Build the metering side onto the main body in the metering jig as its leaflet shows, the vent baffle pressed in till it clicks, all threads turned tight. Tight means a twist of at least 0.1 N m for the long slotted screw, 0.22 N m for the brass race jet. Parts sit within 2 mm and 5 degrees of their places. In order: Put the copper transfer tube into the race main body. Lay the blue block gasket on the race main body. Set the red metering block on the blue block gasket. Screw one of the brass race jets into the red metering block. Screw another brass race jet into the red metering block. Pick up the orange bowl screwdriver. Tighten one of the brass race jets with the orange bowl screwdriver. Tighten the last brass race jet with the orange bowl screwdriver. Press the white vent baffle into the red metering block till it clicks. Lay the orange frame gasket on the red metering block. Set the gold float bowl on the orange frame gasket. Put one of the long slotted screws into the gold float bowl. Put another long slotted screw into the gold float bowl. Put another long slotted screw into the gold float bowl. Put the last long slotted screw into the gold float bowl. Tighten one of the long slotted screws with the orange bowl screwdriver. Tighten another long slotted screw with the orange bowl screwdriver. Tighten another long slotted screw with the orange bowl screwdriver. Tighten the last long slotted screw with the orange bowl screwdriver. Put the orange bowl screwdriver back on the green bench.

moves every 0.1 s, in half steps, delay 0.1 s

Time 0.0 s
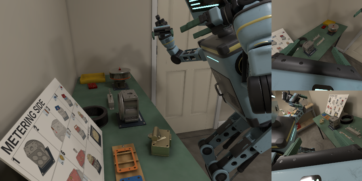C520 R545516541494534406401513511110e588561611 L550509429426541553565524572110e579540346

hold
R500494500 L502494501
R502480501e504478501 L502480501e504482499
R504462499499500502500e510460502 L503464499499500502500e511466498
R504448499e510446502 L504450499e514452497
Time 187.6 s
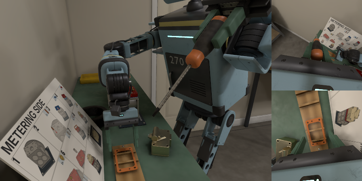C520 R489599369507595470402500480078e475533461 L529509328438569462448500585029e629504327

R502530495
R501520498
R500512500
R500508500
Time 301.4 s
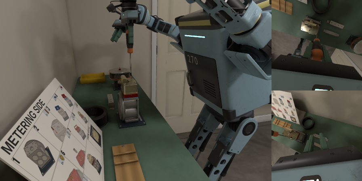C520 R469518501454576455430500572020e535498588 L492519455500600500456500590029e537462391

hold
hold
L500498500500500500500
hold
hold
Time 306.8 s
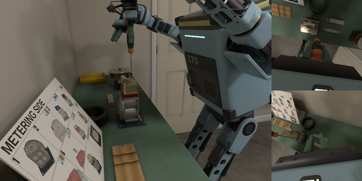C520 R469518501454576455430500572020e535498588 L493519455499600500480500598029e536464390

hold
hold
hold
L498502496500498500500
L499504492500496500500
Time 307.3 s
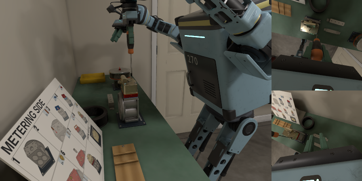C520 R469518501454576455430500572020e535498588 L493519455500600500479500598029e535464390

L498506494
L500506496
L502504494
L503504492
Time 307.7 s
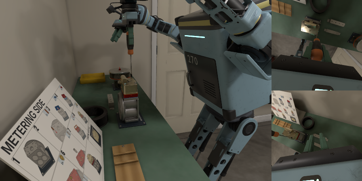C520 R469518501454576455430500572020e535498588 L493520454500600501477499597029e535464389

L503504488
L503504486
hold
hold
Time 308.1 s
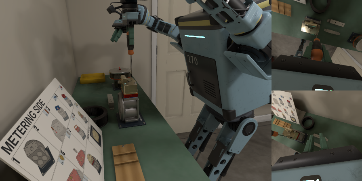C520 R469518501454576455430500572020e535498588 L493520452500600503477497597029e536464386

L500506500494506500500
L498506506494514500500
L498506506496524500500
L500504502498536500500
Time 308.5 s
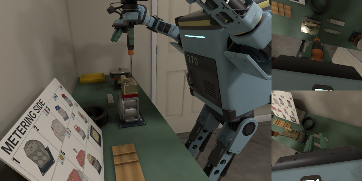C520 R469518501454576455430500572020e535498588 L493521453500600501484499599029e535465388

L500504502498564500500e490514499
L500504500498592500500
L500504500500604500500
L500504500500606500500
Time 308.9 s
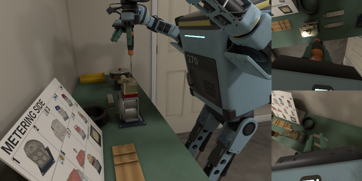C520 R469518501454576455430500572020e535498588 L493521454500600500537500593029e532469387

L500504500500606500500e486522495
L500504500500606500500
L502504500500606500500
L500504498498608500500
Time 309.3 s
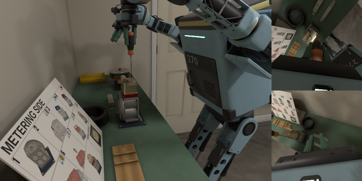C520 R469518501454576455430500572020e535498588 L493521454500600500592500539029e529474386

L500504498498608500500
L500504498500606500500
L500504498500606500500
L500504498498606500500e492518499
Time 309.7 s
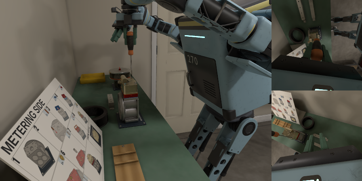C520 R469518501454576455430500572020e535498588 L493521454500600501592501462029e526480385

L500504500498606500500
L500502500498598500500
L500496498
L500488498500498500500
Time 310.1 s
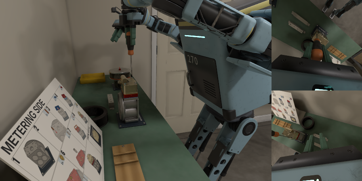C520 R469518501454576455430500572020e535498588 L493521454500600500545500410029e525483385

L502488500500442500500
L502494502500402500500
L498500502500386498500e512474503
L496498502500382498500
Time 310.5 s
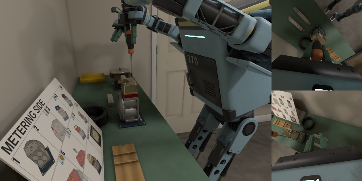C520 R469518501454576455430500572020e535498588 L493519454500600500582500443029e527478386

L498498502500380500500
L500498502500380500500
L500500500502382500500
L498500500500382500500e518470505
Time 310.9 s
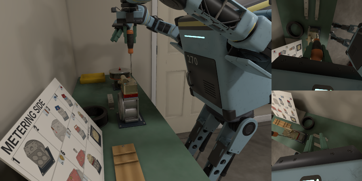C520 R469518501454576455430500572020e535498588 L493519454500600500596500529029e529473387

L498500500500380500500
L500498502500380500500
L500500500502382498500
L498498500502382498500e521470512
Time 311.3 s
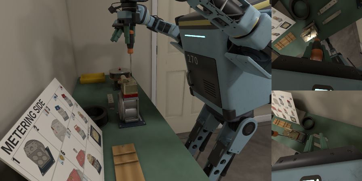C520 R469519501454577455430500572020e535498588 L493519454500600500537500593029e533467388

L498500498500382498500
L500500500498388500500
L502498500500430500500
L502502500500476500500
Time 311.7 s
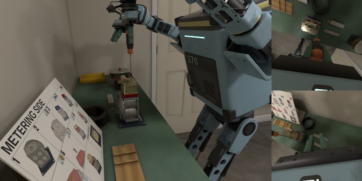C520 R469518501454576455430500572020e535498588 L492519454500600500457500590029e537462391

hold
L500502500500500500500
hold
hold
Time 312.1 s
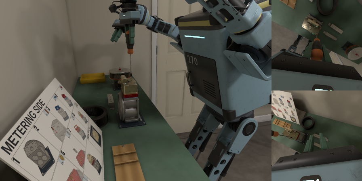C520 R469518501454576455430500572020e535498588 L492519454500600500453500588029e537462391

L500502500500496500500
L500504498500492500500
L500506498
L500504498500498500500
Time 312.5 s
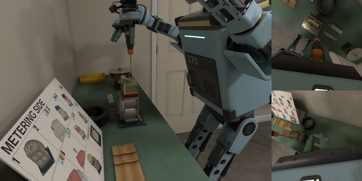C520 R469518501454576455430500572020e535498588 L493520454500600500450500586029e537462391

L502504496
L505504492
L507504490
L507504488
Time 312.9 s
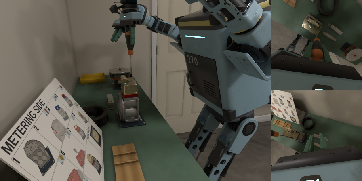C520 R469518501454576455430500572020e535498588 L493520453499600502449498586029e538461389

L505504490
hold
L498506502496506498500
L496506506494514498500
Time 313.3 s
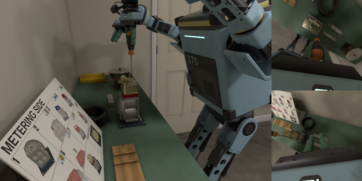C520 R469518501454576455430500572020e535498588 L493520452499600502450497586029e538461388

L498504506496524498500
L498504502498538500500
L500504500500568500500
L500504498500596500500
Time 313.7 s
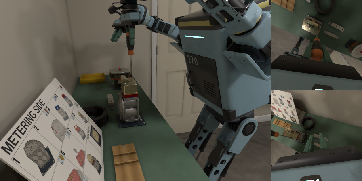C520 R469518501454576455430500572020e535498588 L493521453500600500472500596029e535464389

L498504500500610500500e481528487
L498504500500612500500
L500504500500612500500
L500504498500614500500
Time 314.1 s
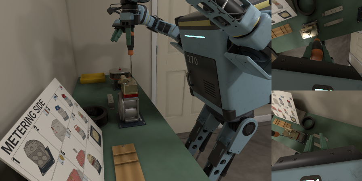C520 R469518501454576455430500572020e535498588 L493521454500600500550500587029e531470387

L500504498500614500500e484526493
L500504498500612500500
L500504498498612500500
L498504498498614500500
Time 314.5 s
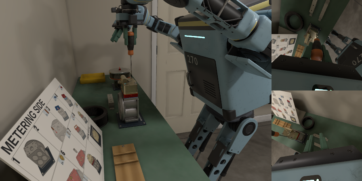C520 R469518501454576455430500572020e535498588 L493521454500600501598500520029e528476385

L498504498498614500500e488524499
L498504498498614500500
L500504498498614502500
L500504498500612502500
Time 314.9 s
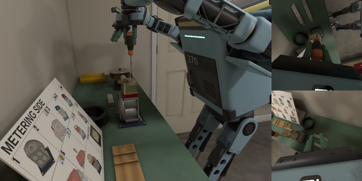C520 R469518501454576455430500572020e535498588 L493521454500600501580500440029e526481385

L498504498500612500500
L498502498498604500500e494514504
L498496500
L500488500498500502500
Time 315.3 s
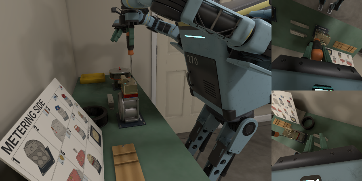C520 R469518501454576455430500572020e535498588 L493521454501600501516501401029e524484386

L500488500500444500500
L500494500500402500500
L498498500500384500500
L500498502502382500500e512474499
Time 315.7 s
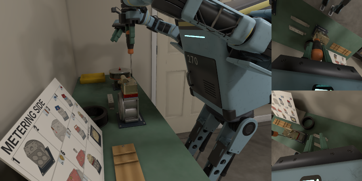C520 R469518501454576455430500572020e535498588 L493519454500600500562500421029e526480386

L500500502502382500500
L500500502500382498500
L500500502500380498500
L500498500500380500500e518470501
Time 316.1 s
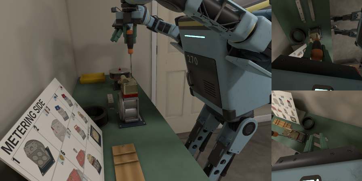C520 R469518501454576455430500572020e535498588 L493519454500600500600500498029e528475387

L500498500502382500500
L500498500502382500500
L500500502500380498500
L500500502500380498500e519470513
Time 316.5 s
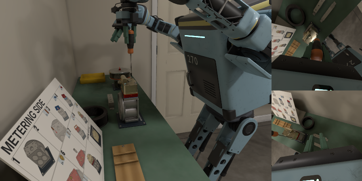C520 R469518501454576455430500572020e535498588 L493519454500600501564500577029e532469388

L500500502500382500500
L500498500500390500500
L500500500500430500500
L500502500500474500500
